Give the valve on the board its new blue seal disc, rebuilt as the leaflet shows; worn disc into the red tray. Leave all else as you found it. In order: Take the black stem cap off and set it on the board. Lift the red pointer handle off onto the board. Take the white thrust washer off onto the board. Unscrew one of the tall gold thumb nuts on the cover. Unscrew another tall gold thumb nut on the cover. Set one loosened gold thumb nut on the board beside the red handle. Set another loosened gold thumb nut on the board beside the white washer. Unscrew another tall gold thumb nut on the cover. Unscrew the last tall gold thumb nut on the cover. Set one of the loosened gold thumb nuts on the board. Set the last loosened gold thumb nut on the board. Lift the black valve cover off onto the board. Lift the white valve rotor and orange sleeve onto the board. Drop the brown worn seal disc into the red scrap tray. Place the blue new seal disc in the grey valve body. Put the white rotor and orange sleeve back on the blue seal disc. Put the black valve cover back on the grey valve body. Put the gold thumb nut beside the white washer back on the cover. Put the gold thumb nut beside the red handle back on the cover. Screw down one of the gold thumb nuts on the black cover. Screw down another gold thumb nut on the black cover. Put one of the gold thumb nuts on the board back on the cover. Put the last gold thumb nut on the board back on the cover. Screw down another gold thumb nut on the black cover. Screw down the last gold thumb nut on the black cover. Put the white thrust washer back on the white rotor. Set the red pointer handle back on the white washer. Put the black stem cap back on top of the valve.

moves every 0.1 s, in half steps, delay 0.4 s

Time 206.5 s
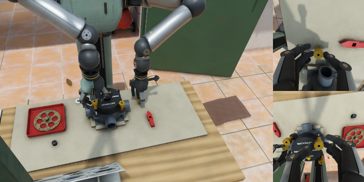C547 R464682409500600500402500479021t500481645i523529647m500520647r477529647e403577442 L513714444499600499525500403023t500521646i523471646m500480647r477471647e566606482

hold
hold
R499504502 L499490502500498500500
R497512500499500502500 L499480502500492500500
R497520500499498502500e506524487 L492460501500478500500
R499524502500490500500e502532483 L486440501500460500500
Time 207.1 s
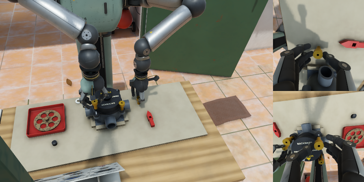C547 R464682409500600500402500479021t500481645i523529647m500520647r477529647e403577442 L514714444499600499525500403021t500519645i523471646m500480647r477471647e566606482

R497522503500460500500e505520488 L473426500500436497500
R496516502500430500500e507514492 L459422501500416497500
R496512505501404498500e508504499 L448424502500406500500e465452488
R496510502501394498500e515492508 L442428502500402500500e457446489
R499506502500398500500e519486512 L435432501500400500500e449444485
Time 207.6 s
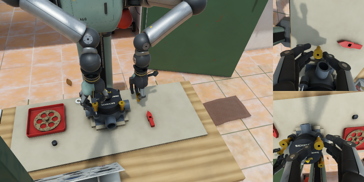C547 R464686408499600500403499476021t500481645i523529647m500520647r477529647e403581440 L512707444499600499540500408021t500519645i523471646m500480647r477471647e566603484

R497508503500416500500 L432438501500400500500e445452484
R499508502501474498500 L435454501500406500500e449470479
R499508502501534498500 L439472502500416500500e449472482
R502504501498580499500e486538477 L453488502502438501500e459480486
R502502501498608499500 L467498501500460500500
